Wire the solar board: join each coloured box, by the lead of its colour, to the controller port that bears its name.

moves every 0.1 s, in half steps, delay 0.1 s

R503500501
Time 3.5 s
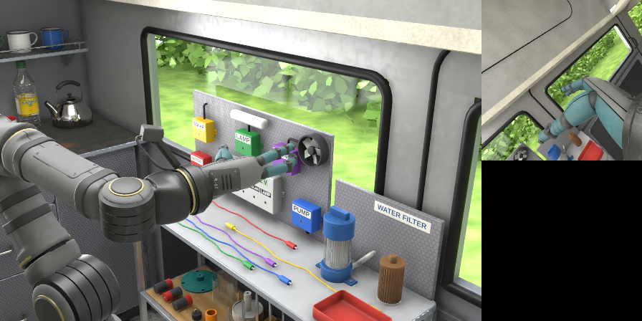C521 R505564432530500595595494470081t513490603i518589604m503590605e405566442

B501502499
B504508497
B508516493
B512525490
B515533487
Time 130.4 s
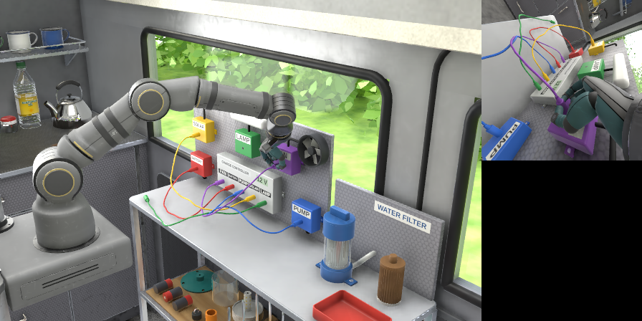C521 R524635586536593509444514582001t515529589i515549592m505538553e449575545

hold
Rt501510495i502489494
Rt501500500i500499500
Rt500499500i500501500
Rt500498500i500501499
Rt500498500i500501499
Rt500498500i500501499
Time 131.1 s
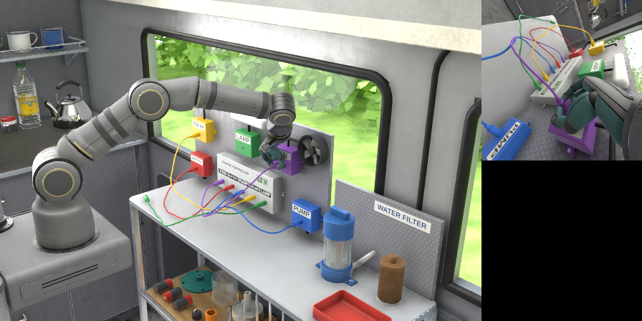C521 R524635586536593509444514582005t515527589i515552593m505538553e449575545

Rt499493501i499507499m500499503
Rt499495501i499507499m500499506
Rt500497501m500499506
Ri500501500m500500505
Ri500499500m500500504
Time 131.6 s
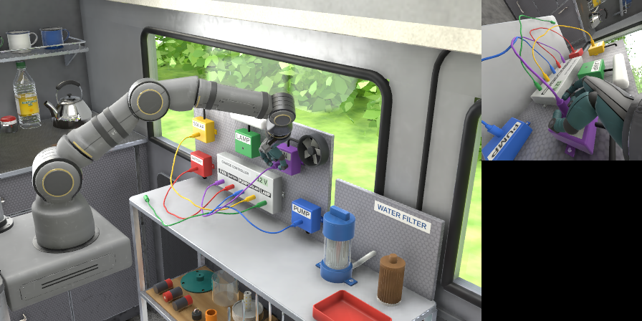C521 R524635586536593509444514582014t514521590i514559591m505536559e448575545

hold
R497492499501500502500
R492480497
R475470503502508506500
R447466514504520511500
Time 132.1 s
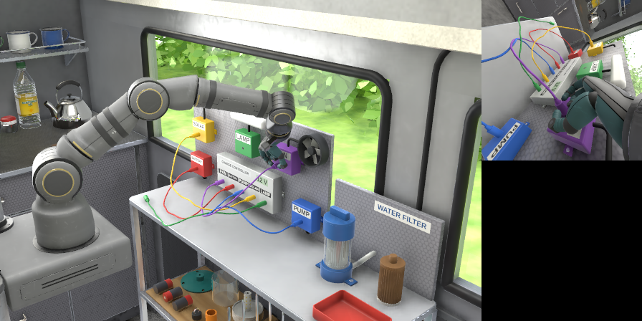C521 R523633585536593509444513582013t514521591i514558591m505536562e448575545

R413472531510536520500e430426491
R384484549513550529500e410416488
R363498561516560537500
R355512569517566538500
R353524570518568540500
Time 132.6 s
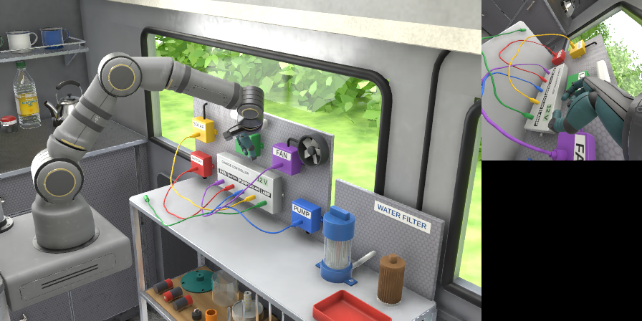C521 R502629594522597508471498596013t514521591i514558591m505536562e434560543

R354534567518566540500
R356540566520566540500
R358544565519566538500
R361548562517564538500
R368550557516562537500
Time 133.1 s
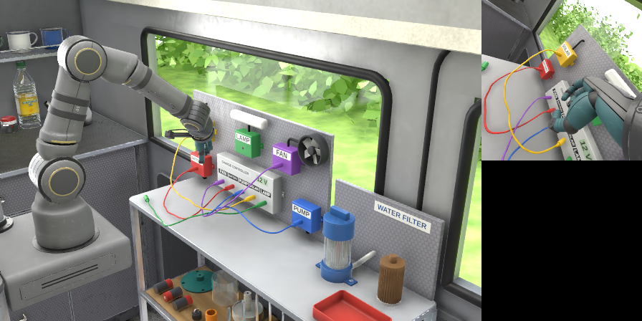C521 R471637609499599517523484596013t514521591i514558591m505536562e416551540

R379552553516558535500
R395550545514554531500
R408550540512548530500
R414552538512548530500e485506540
R417564541512550532500e482514565
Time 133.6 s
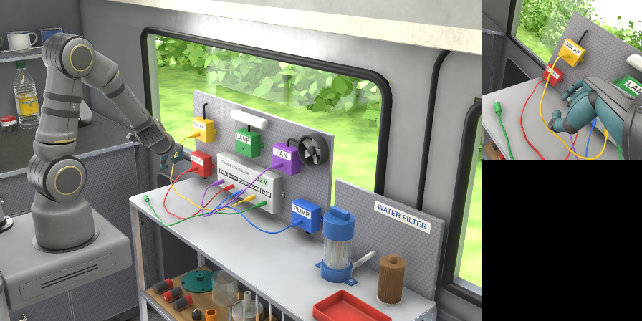C521 R446647620486594530562485577013t514521591i514558591m505536562e409549541

R418576542514554531500
R428588534513556529500
R440596523513554527500
R459590510511546524500
R476576505509534518500
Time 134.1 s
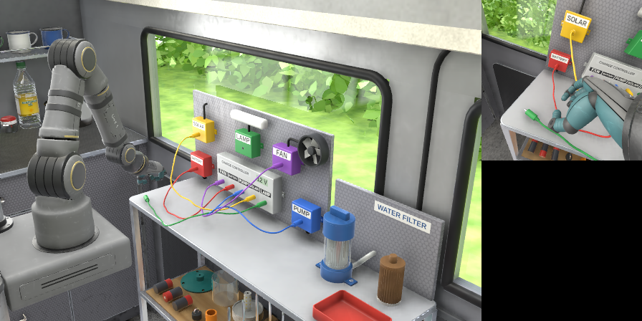C521 R429664628480587545588496548013t514521591i514558591m505536562e405554558

R490550502506522510500
R496526501
hold
hold
hold
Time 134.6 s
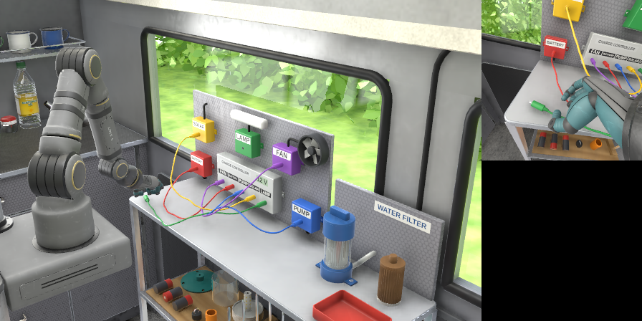C521 R427673628480584551593500536013t514521591i514558591m505536562e405561568

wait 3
R503498497
hold
hold
R502498499
hold
hold
R498506511
R495516526
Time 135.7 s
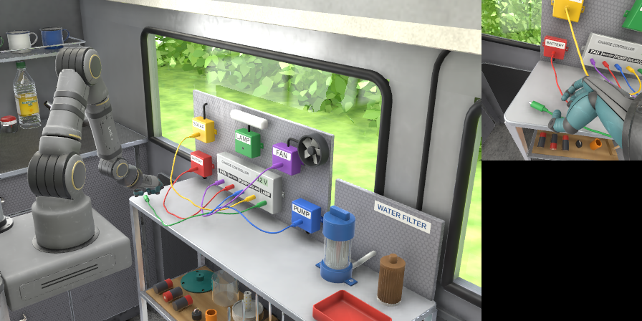C521 R427672628480584551593500536013t514521591i514558591m505536562e405561568

R489524538501500502500
R488530546
R489532538
R493536531
R496534517
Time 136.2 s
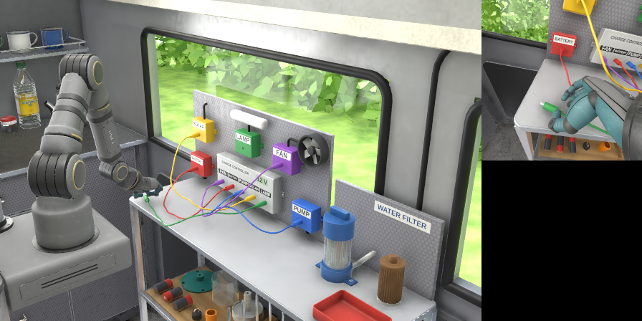C521 R425678636480584551593501536013t514521591i514558591m505536562e404566574

R497528510
R500516504
hold
R502502499
hold
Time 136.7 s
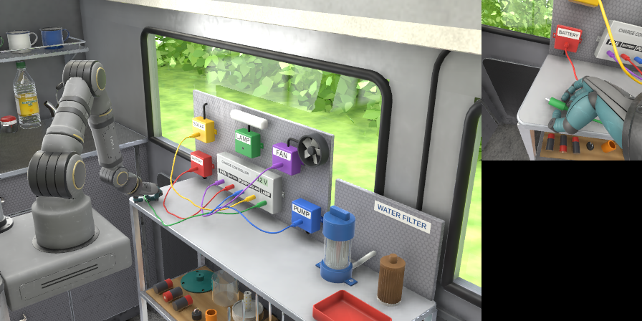C521 R424683638480584551593501536013t514521591i514558591m505536562e404571578

hold
Rm500500501
Rt500502500i500497500
Rt500505500i500495500
hold
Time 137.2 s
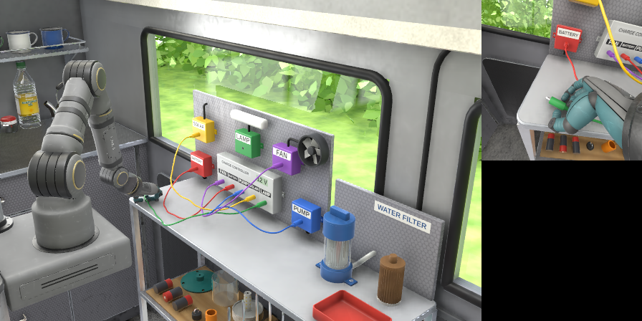C521 R424683638480584551593501536011t514522591i514556591m505536562e404571578

Ri500495500
R501500497i500495500
Rt500501500i500495500
Rt500502500i500500499
Rt501503498i501496498m500500499
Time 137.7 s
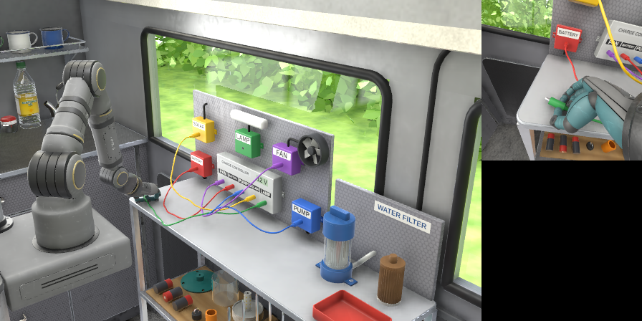C521 R424683638480584551593501536004t514526591i515550592m505536563e404571578

Rt501509495i502490495m500500497
Rt502513492i503486492
R502498499m500500497
Rt502514493i503486492m500500497
hold
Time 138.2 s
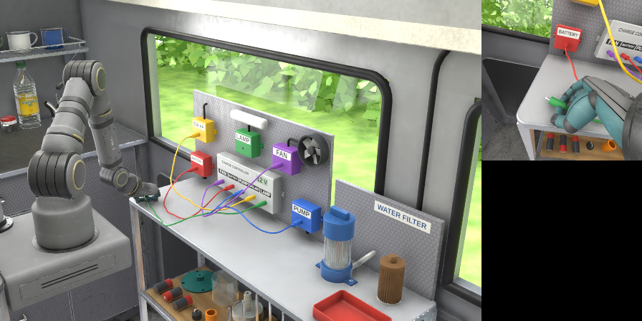C521 R424683638480584551593501536002t515528589i515549591m506536559e404571578

Rm500500497
R501496497
R502484495
R501468491500502500500m500500498
R504448483500514500500
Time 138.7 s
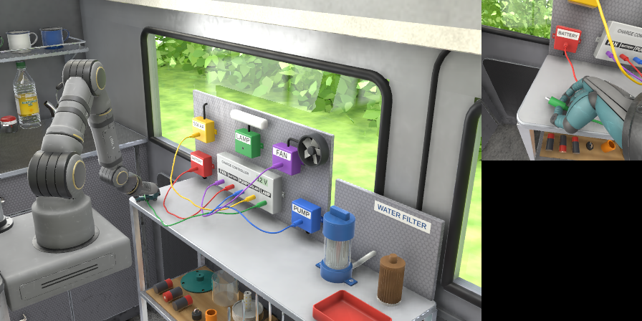C521 R424682637480584551593501536002t515528590i515548591m506536556e404570578

R507430478498530501500
R513416473497548503500m500501498
R519410471496562506500
R534408465495570508500
R550410463495572510500
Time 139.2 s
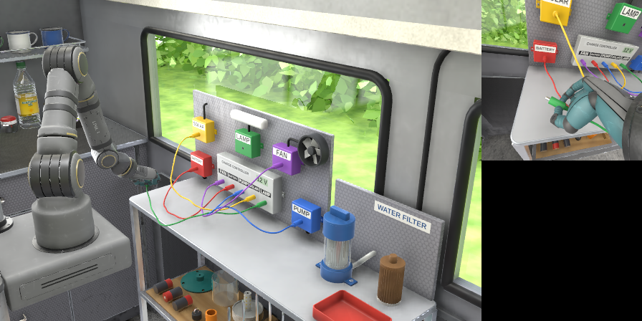C521 R427666633494584553600502508002t515528590i515548591m506537553e397560568

R577412460495570510500
R597418458495566510500
R617424459497560510500
R626432460499556509500
R633438462498550507500
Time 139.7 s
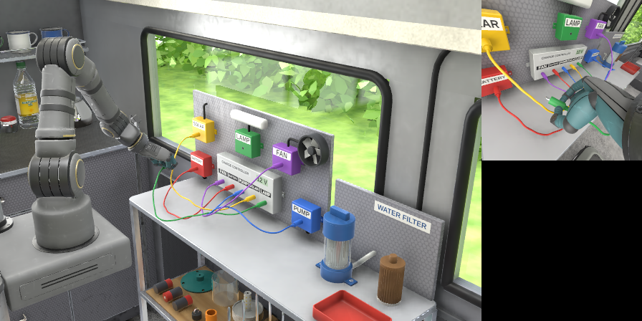C521 R446648625513586550592509461002t515528590i515548591m506537553e399553556

R634444463500548506500
R636448463500544504500
R636454463500542504500
R628464466500536504500
R613476471500530504500
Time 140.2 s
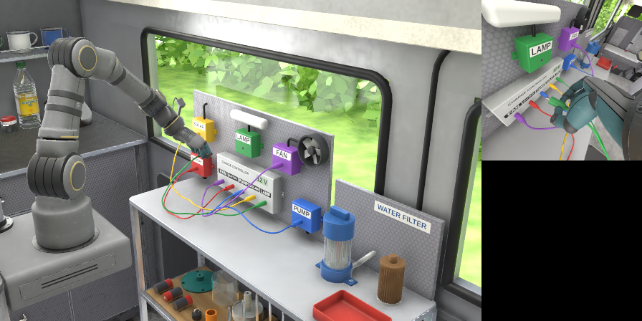C521 R475637617525587543573513433002t515528590i515548591m506537553e406553555

R590486478501524502500
R567494485501516502500
R541498490500510500500
hold
hold
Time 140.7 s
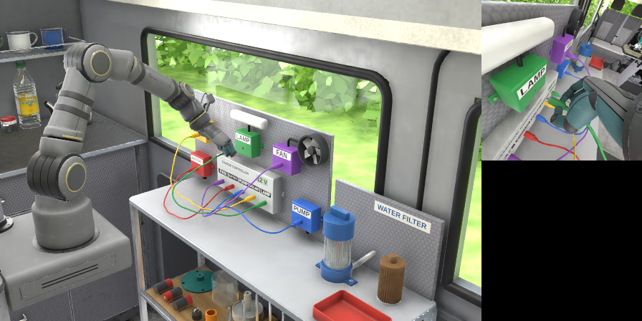C521 R491635613529587539562514423002t515528590i515548591m506537553e413557560

hold
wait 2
R508498503498502505500e502508512
R514498508493506509500
R520500512494506511500
R520500514495504508500
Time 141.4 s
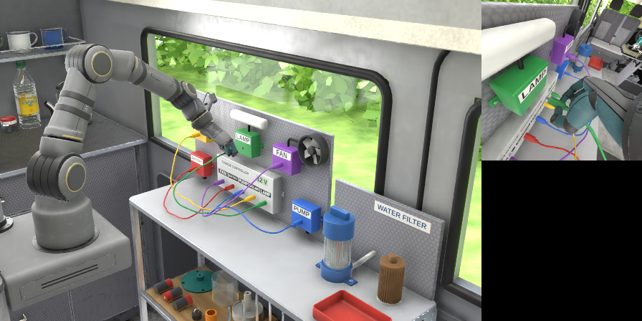C521 R492635614528589537561514422002t515528590i515548591m506537553e414558561

R520500514
R518500512
R515500511
R512498508
R508498505
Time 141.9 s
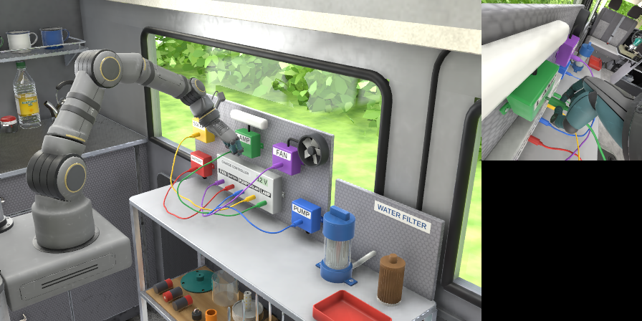C521 R495635617525590535559514421002t515528590i515548591m506537553e417562565

hold
R505500502
hold
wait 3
R506500504t503519489i505481487
R508500505t503521487i505480485
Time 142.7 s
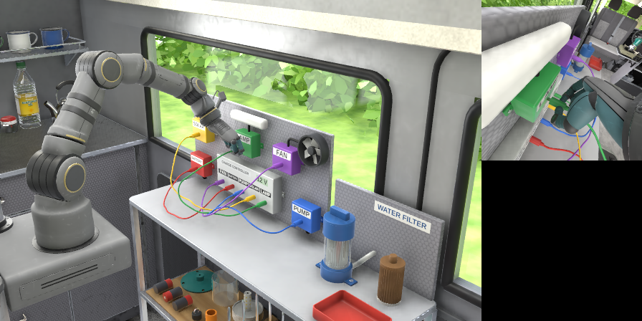C521 R496635617525590535559514420002t514528590i515548591m506537553e418563565

R512500508t503522486i505478484
R513500510t504522486
R514498514
R517498515i505478483
R517500517
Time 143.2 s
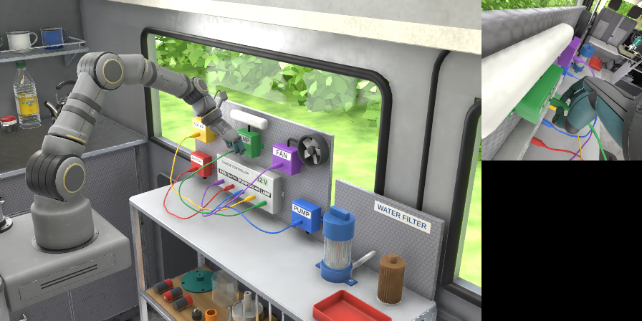C521 R497635618525590535559514420001t513529589i515549591m506537553e419563566

R517500515e517510504
R514498514e515508501
hold
hold
hold
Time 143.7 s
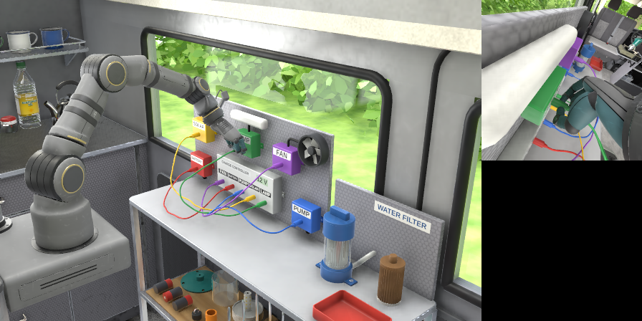C521 R498635619525591534558514420001t512529589i515549591m506537553e421565567

R507498506
R501498502
R496498500
R493498498
R495498498
R496498500500500500500
